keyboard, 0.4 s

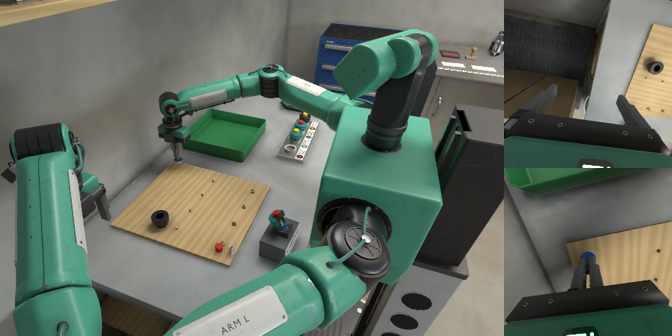R -274 691 1004, 1 100 0, 92 -1 -38, 7. L -326 489 420, -1 100 0, 35 0 94, 110. Camera 767, 1 60 80, 100 -2 0

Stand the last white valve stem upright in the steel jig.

R> d78 r29 w19 x7
